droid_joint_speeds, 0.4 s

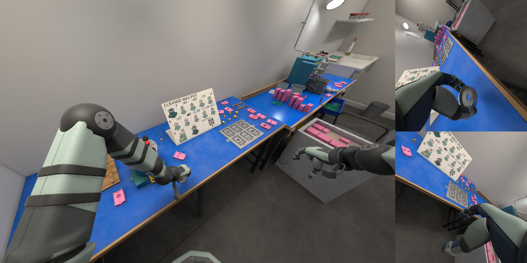R joints 171 77 27 120 66 -3 -61, 443 -365 1077, 0 -1 -100, 98 17 0, 65, tips 13 1 105, 20 78 106, 6 78 106, -8 34 56. L joints 121 10 18 120 1 32 -50, 469 106 873, 14 15 -98, -75 66 -1, 42, tips 13 -11 104, 20 -66 105, 5 -65 105, -8 -34 49. Torso joints 762. Base. Camera 138 4 1502, 74 6 -67, 8 -100 0

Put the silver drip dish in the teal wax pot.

[0.00, 0.01, 0.00, -0.01, 0.00, 0.00, -0.01, 0.20, 0.000, 0.000, 0.000, 0.000, 0.000, 0.000, 0.000, 0.000, 0.000, 0.000, 0.000, 0.000, 0.64, 0.52, -0.44, 0.35, -0.30, -0.45, -0.66, 0.66, 0.000, 0.000, 0.000, 0.000, 0.000, 0.000, 0.000, 0.000, 0.000, 0.000, -0.002, -0.002, 0.000, 0.000, 0.000, 0.000]
